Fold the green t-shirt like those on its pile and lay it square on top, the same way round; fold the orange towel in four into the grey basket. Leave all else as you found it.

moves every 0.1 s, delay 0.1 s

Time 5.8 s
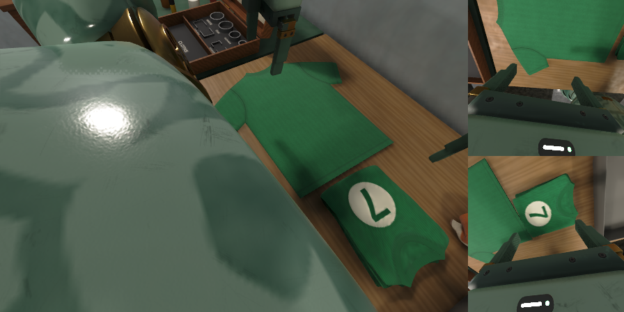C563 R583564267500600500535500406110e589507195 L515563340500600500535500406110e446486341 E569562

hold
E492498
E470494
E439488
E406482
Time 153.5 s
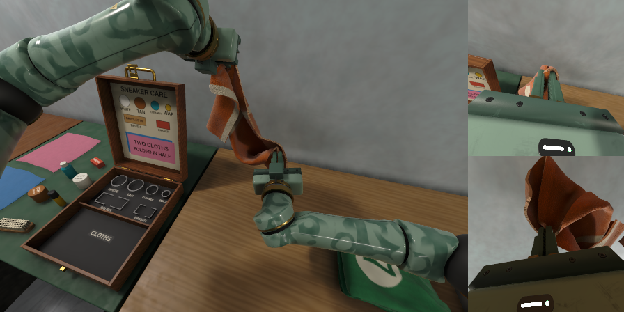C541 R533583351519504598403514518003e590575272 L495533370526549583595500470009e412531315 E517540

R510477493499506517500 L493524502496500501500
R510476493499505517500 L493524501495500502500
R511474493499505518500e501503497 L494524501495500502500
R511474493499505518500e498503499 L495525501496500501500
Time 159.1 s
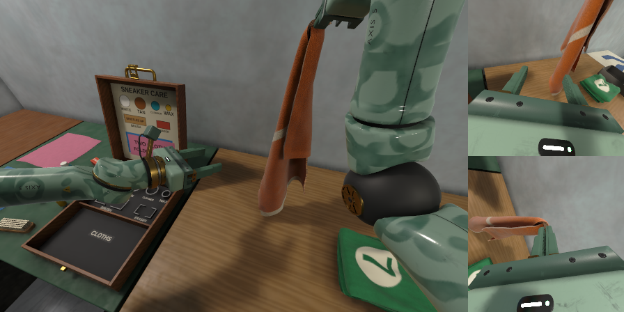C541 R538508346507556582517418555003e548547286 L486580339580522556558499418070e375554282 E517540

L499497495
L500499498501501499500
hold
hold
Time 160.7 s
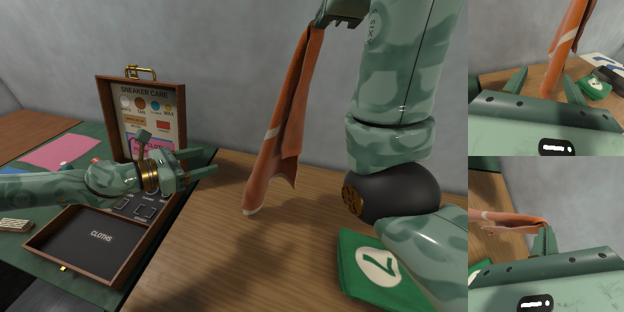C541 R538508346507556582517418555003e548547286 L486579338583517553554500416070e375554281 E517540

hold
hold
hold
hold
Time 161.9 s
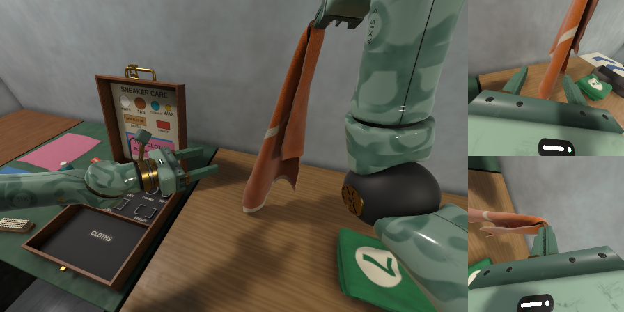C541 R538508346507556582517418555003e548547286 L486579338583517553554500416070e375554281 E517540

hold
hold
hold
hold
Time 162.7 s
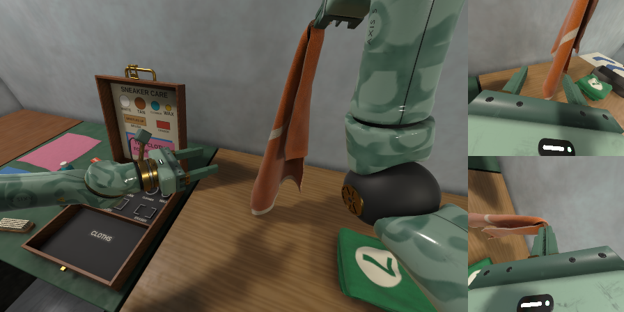C541 R538508346507556582517418555003e548547286 L486579338583517553554500416070e375554281 E517540

hold
hold
hold
hold
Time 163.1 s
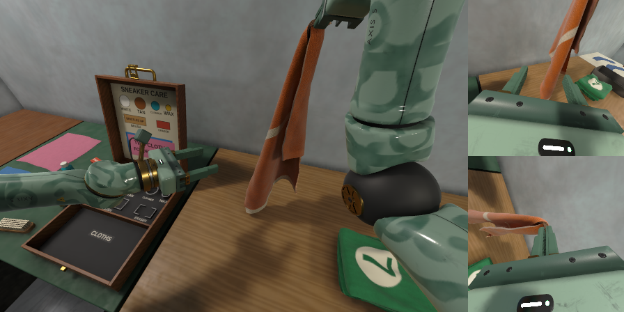C541 R538508346507556582517418555003e548547286 L486579338583517553554500416070e375554281 E517540

hold
hold
hold
hold
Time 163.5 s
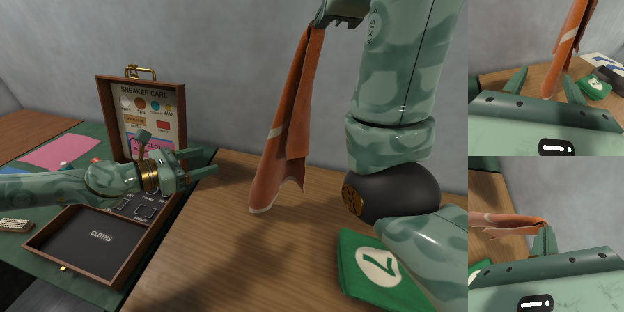C541 R538508346507556582517418555003e548547286 L486579338583517553554500416070e375554281 E517540

hold
hold
hold
hold
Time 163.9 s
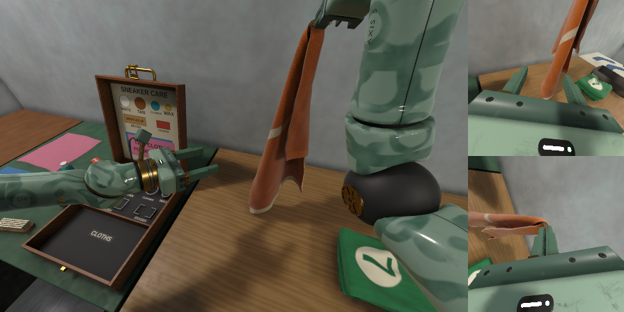C541 R538508346507556582517418555003e548547286 L486579338583517553554500416070e375554281 E517540

hold
hold
hold
hold
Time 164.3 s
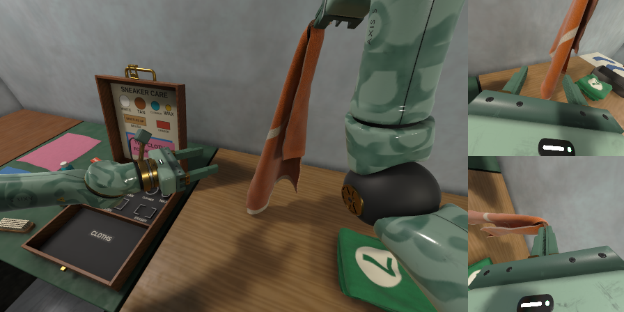C541 R538508346507556582517418555003e548547286 L486579338583517553554500416070e375554281 E517540

hold
hold
hold
hold
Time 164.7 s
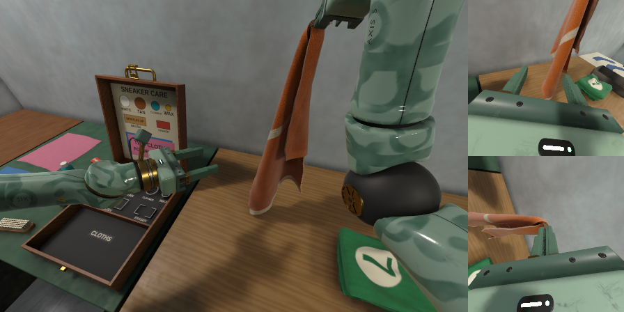C541 R538508346507556582517418555003e548547286 L486579338583517553554500416070e375554281 E517540

hold
hold
hold
hold
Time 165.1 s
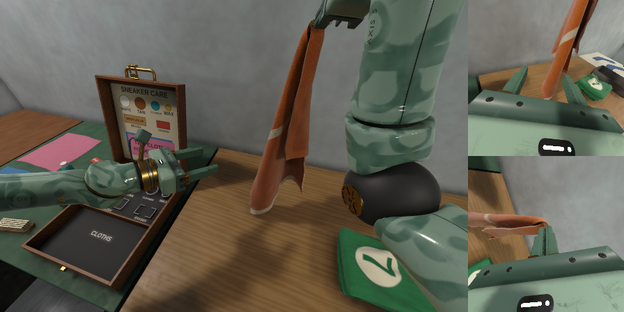C541 R538508346507556582517418555003e548547286 L486579338583517553554500416070e375554281 E517540

hold
hold
hold
hold
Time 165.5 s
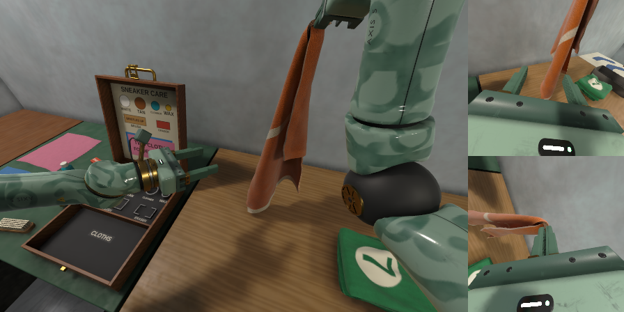C541 R538508346507556582517418555003e548547286 L486579338583517553554500416070e375554281 E517540

hold
hold
hold
hold
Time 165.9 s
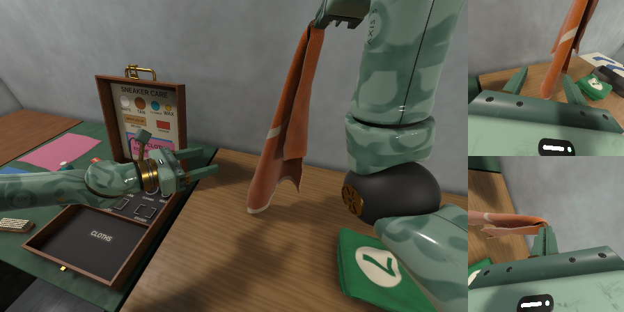C541 R538508346507556582517418555003e548547286 L486579338583517553554500416070e375554281 E517540

hold
hold
hold
hold
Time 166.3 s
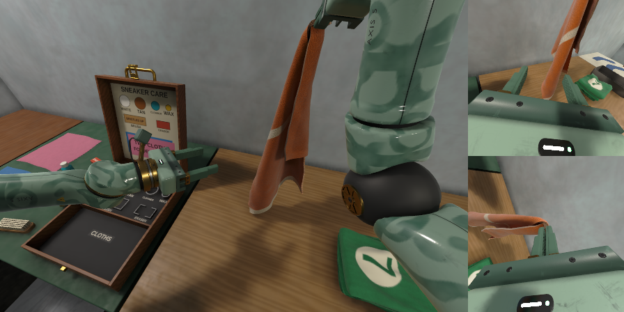C541 R538508346507556582517418555003e548547286 L486579338583517553554500416070e375554281 E517540

hold
hold
hold
hold
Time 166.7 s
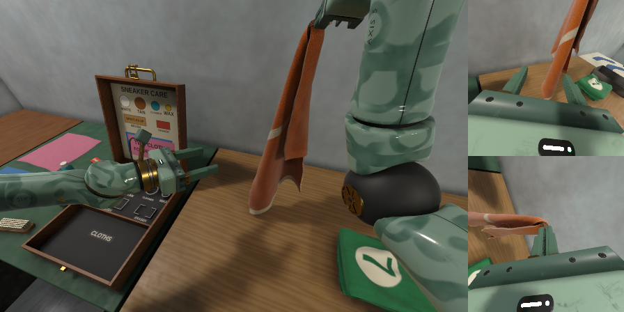C541 R538508346507556582517418555003e548547286 L486579338583517553554500416070e375554281 E517540

hold
hold
hold
hold
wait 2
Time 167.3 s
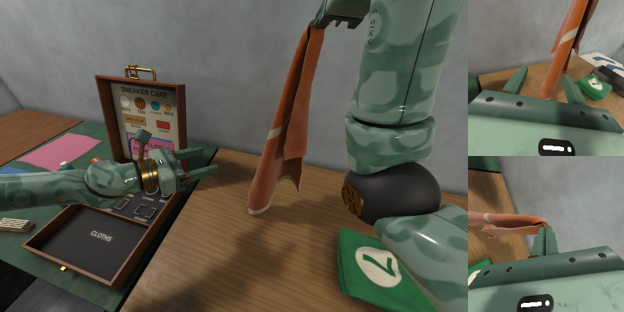C541 R538508346507556582517418555003e548547286 L486579338583517553554500416070e375554281 E517540

hold
hold
hold
hold
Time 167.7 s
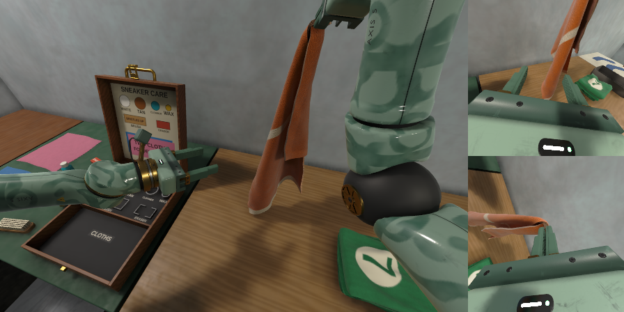C541 R538508346507556582517418555003e548547286 L486579338583517553554500416070e375554281 E517540

hold
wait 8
L507499499501501498497
L514498497502503496493
L523498496502504495500
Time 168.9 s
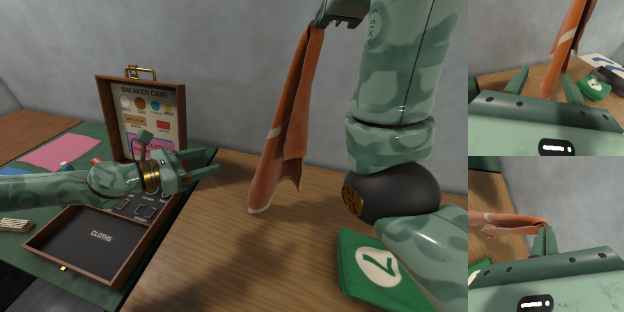C541 R538508346507556582517418555003e548547286 L489578337584514552552500415063e376557282 E517540

L529499495503505493495e517524516
L535498495504506492500e521531516
L538497494505506491494e525537514
L539498493505506491500
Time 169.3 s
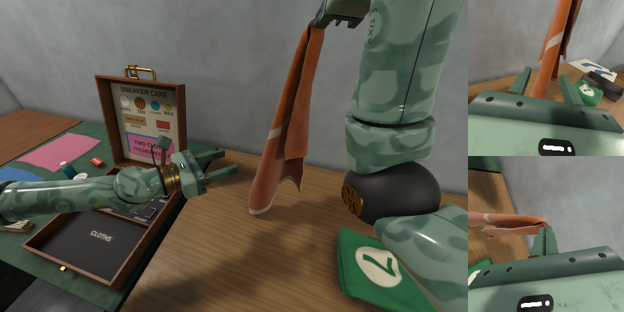C541 R537508346507556582517418555003e548547285 L503578335589501545545499411052e385570289 E517540

L538498492504507491496
L536498493504506491500
L531499494504505492500
L524499495503504494500
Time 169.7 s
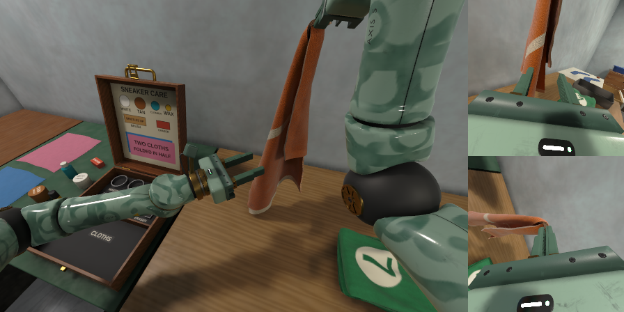C541 R538508346507556582517418555003e548547285 L519577333592487536536500407048e399588290 E517540

L517498497502503496500
L509499498
R500500499 L502500499500501499497
hold
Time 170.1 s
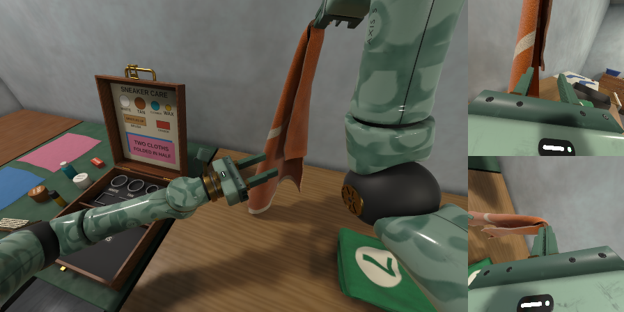C541 R538509346507556582517418555003e548547285 L523577332593483533534500406045e404593289 E517540

hold
hold
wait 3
L510498503500500500497
L519496506500500500494
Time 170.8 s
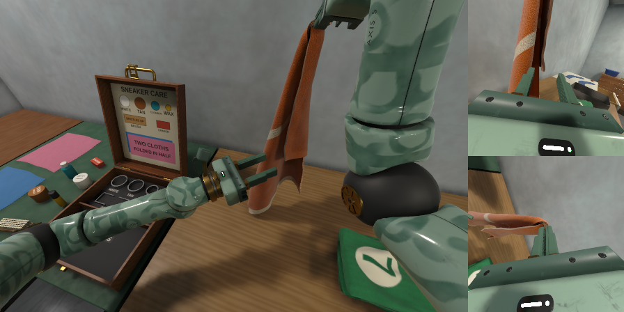C541 R538509346507556582517418554003e548547286 L525576333593482533533500406042e406593290 E517540

L523495508
L522496508500500501497
L521496508
L519496507
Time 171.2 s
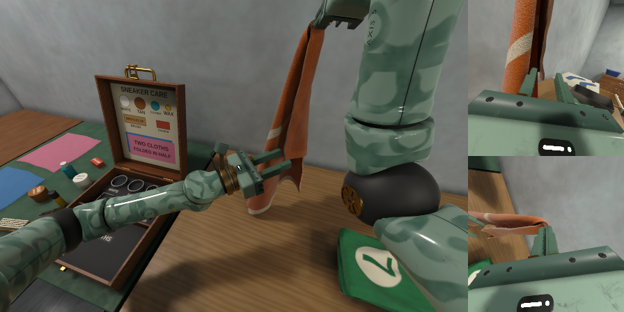C541 R538509346507556582517418554003e548547286 L534575336593483533533500406036e414591298 E517540

L512497504
hold
hold
L499500499501499500482
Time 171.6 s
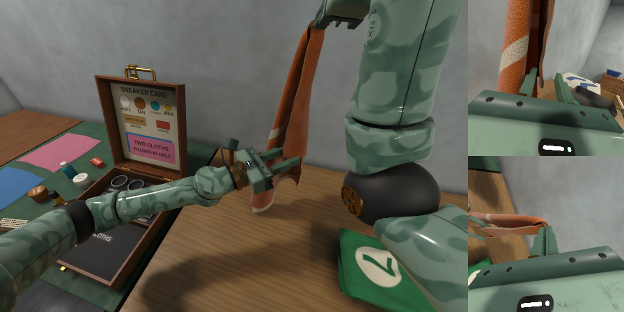C541 R538509346507556582517418555003e548547286 L537574337593483533533500406036e417590300 E517540

hold
L501500499500500500500
hold
hold
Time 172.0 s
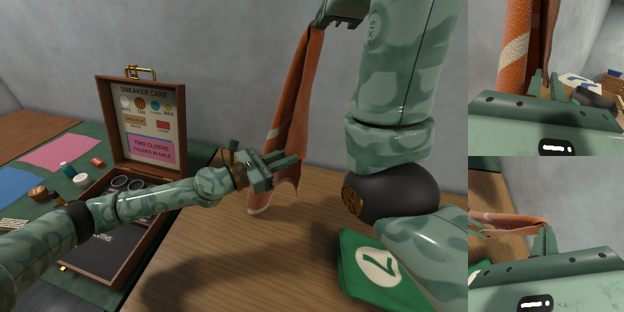C541 R538509346507556582517418555003e548547286 L538574337593483533534500406018e417590300 E517540

L500499499500500500491
L500499499500500500491
L499499500500500500495
hold
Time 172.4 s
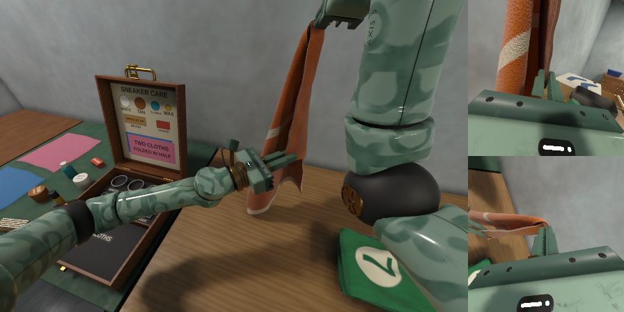C541 R538509346507556582517418555003e548547286 L538574337593483533534500406003e417590300 E517540

L500500499
hold
hold
hold
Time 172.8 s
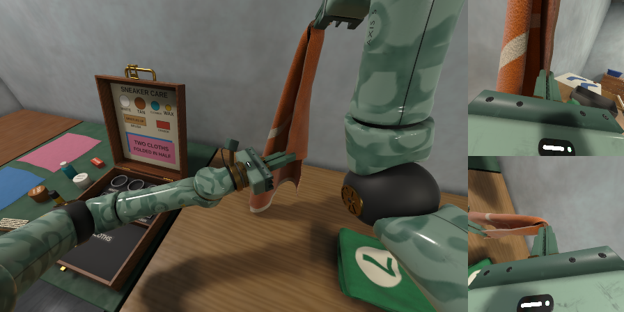C541 R538509346507556582517418555003e548547286 L538574337593483533534500406003e417590300 E517540

hold
hold
R501499499 L496497502501500502500
R503498499500499501500 L491495504502499504500
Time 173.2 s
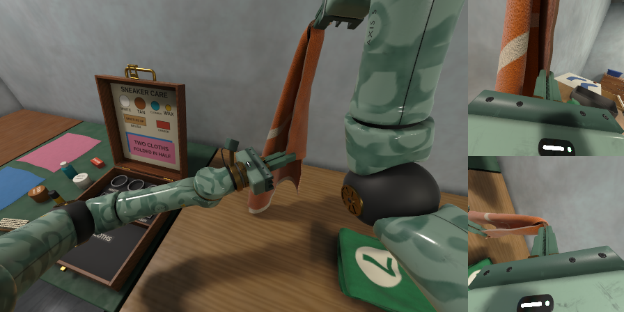C541 R538509346507556582517418555003e548547286 L537574338593484533534501406003e416589301 E517540

R505497499500498501500 L485493507504499507500e481466515
R507498498501498501500 L482491509505499509500e478457517
R508498498501498502500 L478489511505498511500e477450515
R509498499500498502500e499501500 L478488511506498512500e478449511
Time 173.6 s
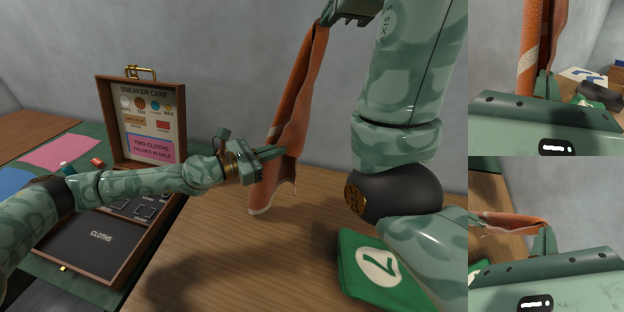C541 R541508346504556583517418555003e549547286 L529570341594493535535511407003e407572307 E517540

R509497499500497502500e502500500 L478486512507498513500e480447507
R509498500501497502500e509501501 L478485512506498513500e483448503
R510499500501498502500e515501501 L479484511506498513500
R510499501500498502500e517500501 L480484511506498513500
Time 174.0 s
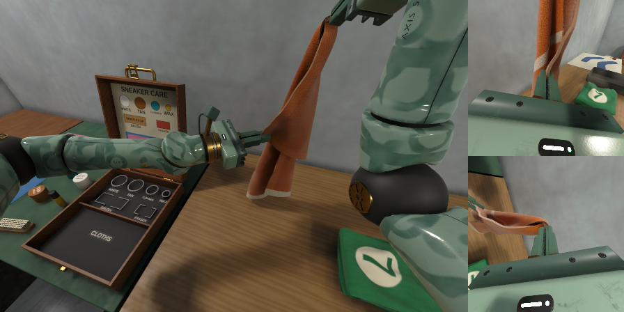C541 R545507346499555583517418555003e552548286 L520565346592508538534527410003e399550308 E517540

R509499502500497502500e517500501 L482483510506498513500
R509499502501497502500e518500501 L483483510506498512500
R510500502501497502500e519501500 L484482512506498512500
R510500503501498502500e519501499 L484480513506498512500
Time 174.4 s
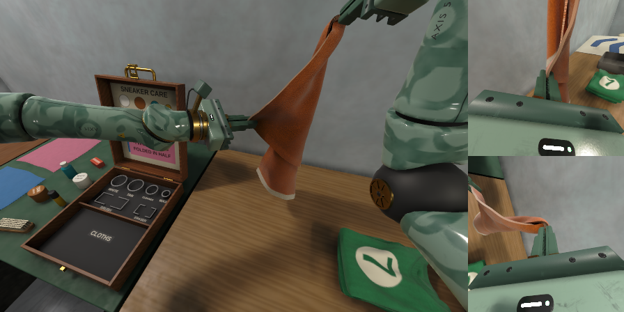C541 R549507347494555584517418555003e560547286 L512558351589521541531541414003e397529305 E517540

R510501503501498502500e518501499 L486479514506498512500
R510501504501497502500e517501499 L487479515506497512500
R510502505500497502500e516501498 L488478517506497512500
R510501505500498502500e515501498 L489478517506498511500
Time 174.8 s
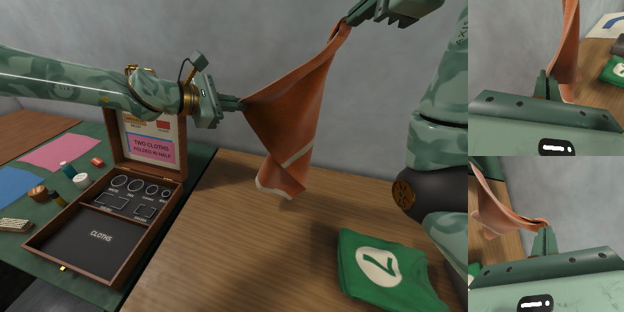C541 R553508350489554584517418555003e567548286 L506549358582532547525553419003e400509300 E517540

R508501504501499502500 L492483512505499509500
R505501502501499501500 L496489507503499506500
R503500502 L498492505502499504500
R502500501500499501500 L498493504502499503500
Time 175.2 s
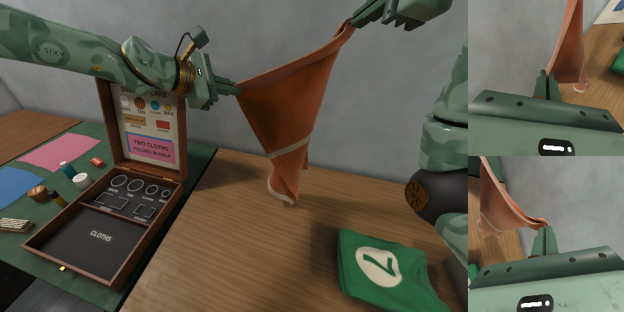C541 R556508351487553584517418555003e570548285 L504544362578538550521559422003e405498296 E517540

R502500501 L497493504502499503500
R503500501e502501499 L497493505502499504500e500498499
R503500501501499501500 L498491505502499504500e501501498
R505503505 L497485508503499506500e503496495
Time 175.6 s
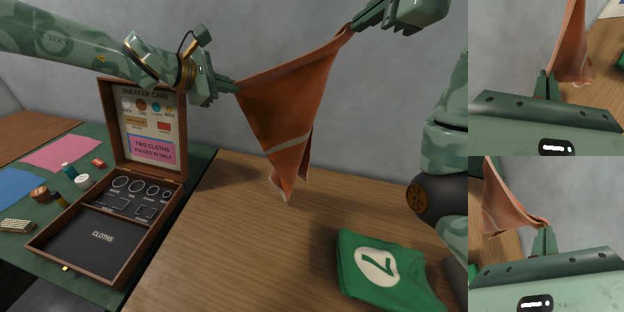C541 R557509352485553584517418555003e572549285 L503544365576540552520562424003e406498297 E517540

R506500505500499501500 L498475509504500509500e503491495
R506501502500498501500 L498476508505500511500e501498500
R507502504501497502500 L498475510506500514500e502501502
R508504508501497502500 L498478513507498515500e508498503
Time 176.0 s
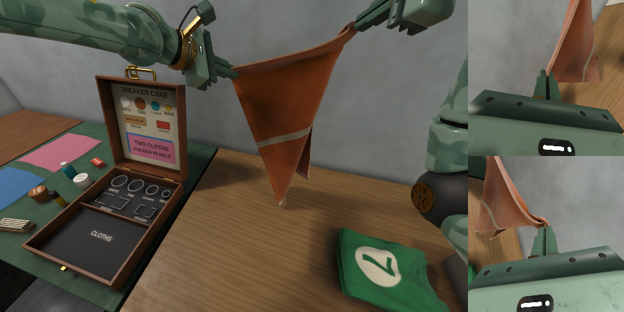C541 R559510355481552583517418555003e573550285 L501534370569546556511569429003e407496296 E517540

R508505509501497502500 L499478515508497515500e512495503
R508504507501497503500 L500476515508497515500e515494504
R508504507501497503500 L501475514507497515500e517496506
R508505508501497502500 L502476514507497515500e519497507
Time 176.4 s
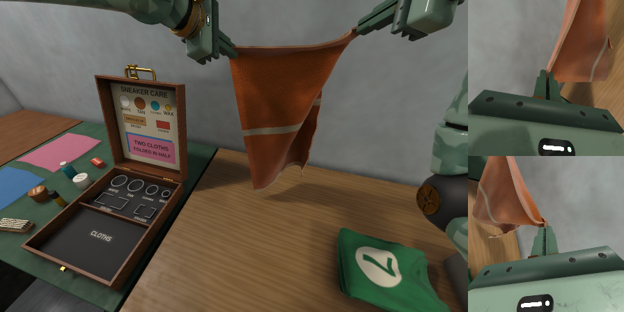C541 R563512358475550583517418555003e576551284 L501524376555554564497578437003e413494298 E517540

R507505508501497502500 L502478514507497514500e519497507
R505504507501498502500 L503480512507498512500e518497506
R504503505500498502500 L503484508505499509500e515498504
R503503503500499501500 L502490505503499506500e511499503
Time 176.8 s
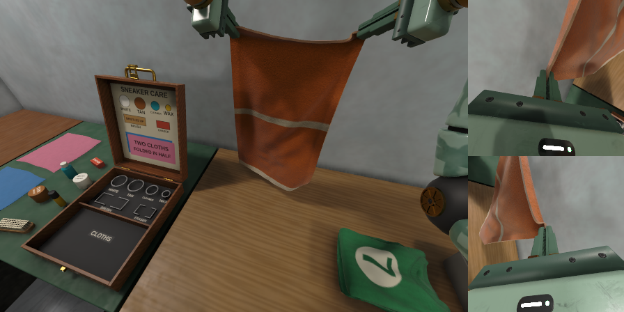C541 R565514362471549582517418555003e577552284 L503516381543557570484581444003e421493301 E517540

L500495502502499503500
hold
hold
hold
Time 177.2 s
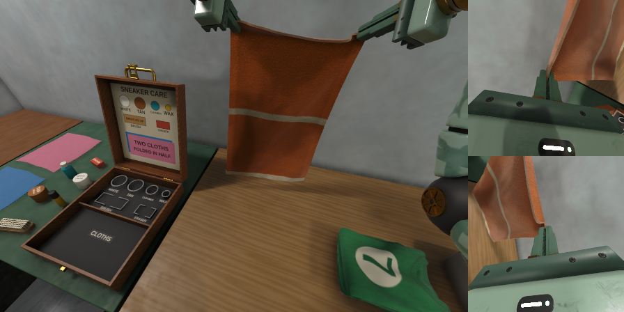C541 R566515362471549582517418555003e577552283 L503515382541557572483582445003e422493301 E517540

hold
hold
hold
hold
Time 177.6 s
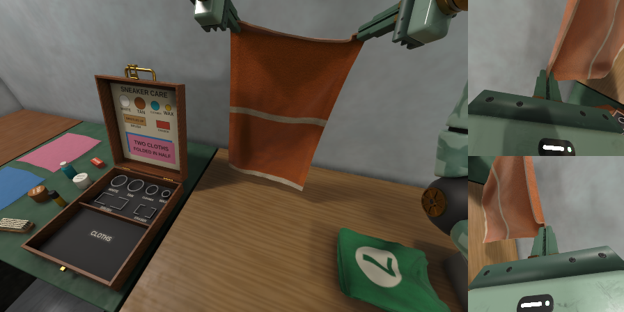C541 R566515362471549582517418555003e577552283 L503515382541557572483582445003e422493301 E517540

hold
hold
hold
hold
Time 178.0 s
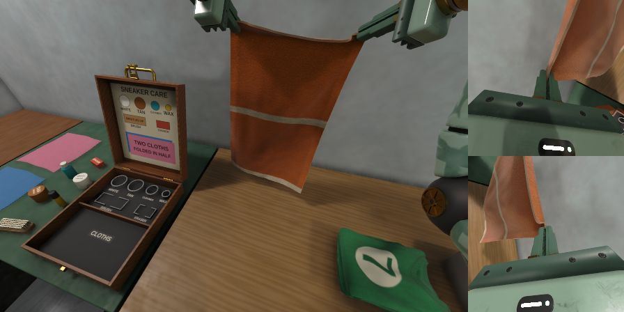C541 R566515362471549582517418555003e577552283 L503515382541557572483582445003e422493301 E517540

hold
hold
hold
hold
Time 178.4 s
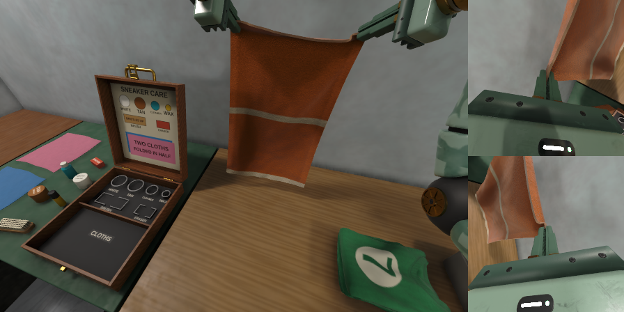C541 R566515362471549582517418555003e577552283 L503515382541557572483582445003e422493301 E517540

hold
hold
hold
hold
